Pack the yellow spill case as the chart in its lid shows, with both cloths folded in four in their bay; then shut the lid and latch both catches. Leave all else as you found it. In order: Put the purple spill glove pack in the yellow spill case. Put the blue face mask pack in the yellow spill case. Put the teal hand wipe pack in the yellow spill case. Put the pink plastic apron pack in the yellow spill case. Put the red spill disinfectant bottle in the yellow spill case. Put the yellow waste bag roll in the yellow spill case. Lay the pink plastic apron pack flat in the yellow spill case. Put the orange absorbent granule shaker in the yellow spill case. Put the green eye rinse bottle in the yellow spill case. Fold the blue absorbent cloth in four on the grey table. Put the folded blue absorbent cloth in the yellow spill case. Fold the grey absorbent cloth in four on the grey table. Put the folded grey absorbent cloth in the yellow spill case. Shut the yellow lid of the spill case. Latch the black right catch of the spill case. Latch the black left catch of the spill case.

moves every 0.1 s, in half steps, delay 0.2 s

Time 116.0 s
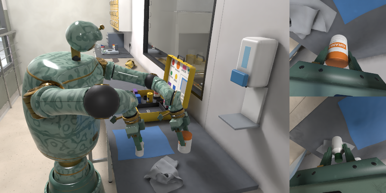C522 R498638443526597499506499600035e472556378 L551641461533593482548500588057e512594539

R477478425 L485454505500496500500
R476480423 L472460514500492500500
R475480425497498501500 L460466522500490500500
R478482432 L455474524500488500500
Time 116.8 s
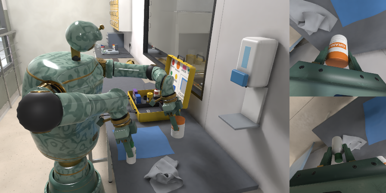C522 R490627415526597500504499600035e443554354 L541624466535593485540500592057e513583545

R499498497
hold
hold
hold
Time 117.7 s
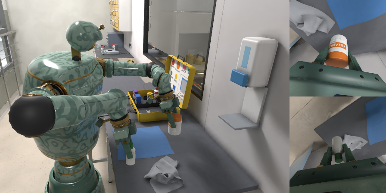C522 R491627416526597500502499600035e442555355 L539624472535593487536500593057e512581551

B491546562
B490551568
B490555572
B489557576
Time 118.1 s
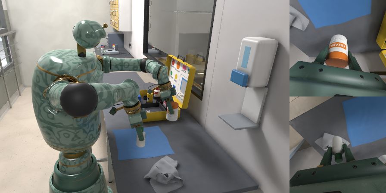C522 R500626448525597504487499599035e462555380 L540624511536593492521500598057e500581584

B489557576
B489556574
B490552569
B491548564
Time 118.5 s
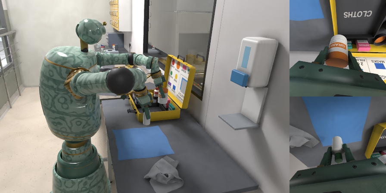C522 R505626496524597509465500594035e483555421 L529624566537593500498500600057e474581628

B492542556
B494534545
B496525533
B498516521
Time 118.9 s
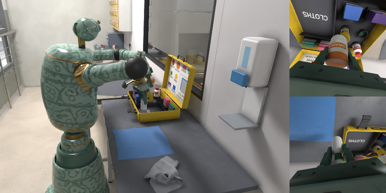C522 R500626537522597513447500585035e493555459 L511624610536593507479501598057e445582661

B499507509
hold
hold
hold
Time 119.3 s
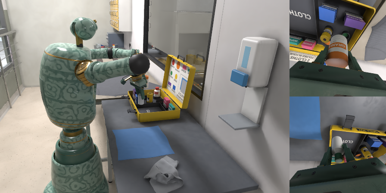C522 R496626551521597515442500581035e495555473 L502624625536593510472501596057e433582671

hold
hold
hold
L503498497
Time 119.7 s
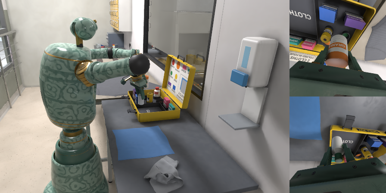C522 R497626551521597515442500581035e495555473 L502624625536593510472500596057e433581671

L510498496
L520498493
L528500490
L539500486
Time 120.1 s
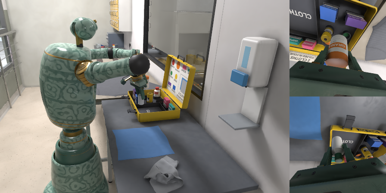C522 R497626550521597515442500581035e495555472 L503624624536593510472500596057e434581670

L546500484
L546500483501502498500
L547500481
L548498483
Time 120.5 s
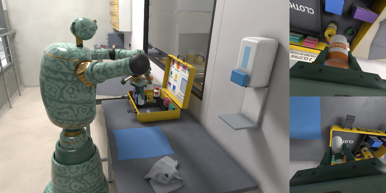C522 R497626550521597515442500581035e495555472 L511624621535593510472500596057e439582664

L548500483
L546502484
L542506487501502498500
L535516493
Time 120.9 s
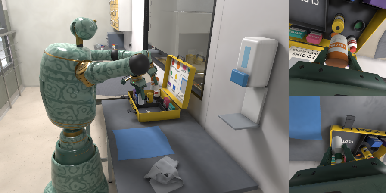C522 R497626550521597515442500581035e495555472 L522624618535593510473500596057e444583654

L530524502
L523524503
L518522503
L512516503
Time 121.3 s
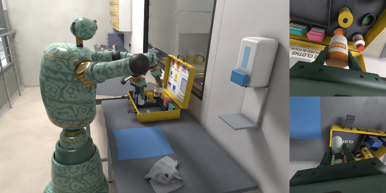C522 R497626550521597515442500581035e495555472 L531628616536593510474500597057e448585646

L506508500
hold
hold
hold
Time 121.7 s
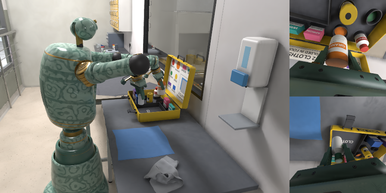C522 R497626550521597515442500581035e495555472 L534632617536593509474500597057e449586643

hold
hold
L497498501
hold
L497498501
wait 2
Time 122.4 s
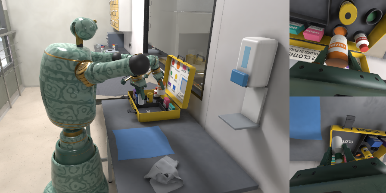C522 R497626550521597515442500581035e495555472 L534632617536593510474500597057e449587643

L499506502
L501518503
L500528504
L499536502
L499536502
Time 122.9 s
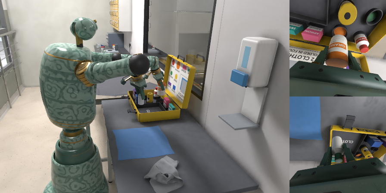C522 R497626550521597515442500581035e495555472 L534633618536593510474500597057e449588643

L498534499
L498524499
L498514499
hold
